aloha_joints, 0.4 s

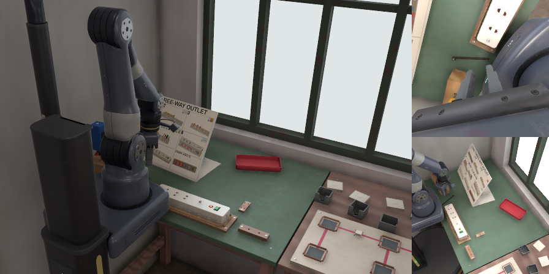R joints -8 2 138 4 43 53, 225 35 149, -4 4 -100, -75 -67 0, 25. Torso joints 576. Base. Camera -794 -747 882, 78 43 -45, 49 -87 3
[-0.135, 0.030, 2.401, 0.074, 0.750, 0.921, 0.23, 0.576, 0.000, 0.000, 0.000]

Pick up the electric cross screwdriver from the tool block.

[-0.577, -0.065, 2.195, 0.045, 1.038, 1.030, 0.59, 0.576, 0.000, 0.000, 0.000]
